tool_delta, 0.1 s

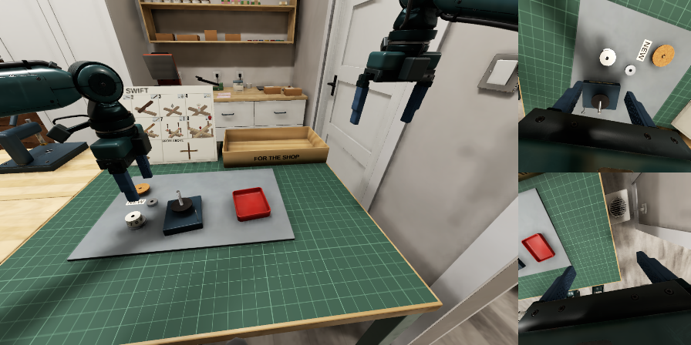R 267 123 412, 0 100 1, 100 0 10, 110. L -269 253 345, 0 100 0, -15 0 99, 76. Base. Camera 382, 0 54 84, 100 0 0

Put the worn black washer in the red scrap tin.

R500500500 L453503497500500504500 B500500500
